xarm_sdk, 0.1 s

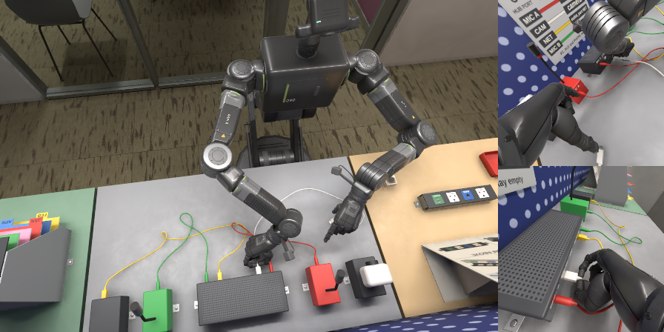R 641 -249 846, 46 -5 -89, -11 -99 -1, 0, tips 18 37 106, 22 52 108, 6 45 63, -10 43 56, -22 41 51. L 554 21 916, 9 -19 -98, -82 54 -18, 72, tips 15 12 123, 16 -105 124, 6 -44 74, -10 -40 66, -21 -39 60. Base. Camera 747 -310 1851, -44 8 -90, 14 99 2
right.set_servo_cartesian([640.8, -249.0, 846.0, -179.6, -27.4, -6.6])
right.set_gripper_position(0)
right.move_thumb(18.0, 37.0, 105.8)
right.move_index(21.6, 52.5, 108.4)
right.move_middle(6.4, 45.2, 62.9)
right.move_ring(-9.8, 42.8, 55.8)
right.move_little(-21.6, 41.4, 51.2)
left.set_servo_cartesian([554.3, 21.0, 915.8, -169.3, -6.3, -124.4])
left.set_gripper_position(634)
left.move_thumb(15.2, 12.1, 122.9)
left.move_index(15.7, -105.1, 123.8)
left.move_middle(5.8, -43.9, 74.2)
left.move_ring(-9.8, -40.2, 66.5)
left.move_little(-21.4, -39.0, 60.1)
base.move(0.0, 0.0, 0.0)

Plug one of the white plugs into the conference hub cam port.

right.set_servo_cartesian([641.1, -248.6, 845.7, -179.6, -27.5, -6.5])
right.move_thumb(17.9, 37.5, 104.8)
right.move_index(19.3, 53.5, 106.4)
right.move_middle(6.4, 44.6, 68.4)
right.move_ring(-9.8, 41.3, 59.9)
right.move_little(-20.6, 40.4, 54.2)
left.set_gripper_position(430)
left.move_thumb(15.2, -4.1, 123.5)
left.move_index(15.1, -88.3, 123.1)
left.move_middle(5.8, -43.9, 74.1)
left.move_ring(-9.9, -40.3, 66.4)
left.move_little(-21.2, -39.1, 60.1)
base.move(0.0, 0.1, 0.0)
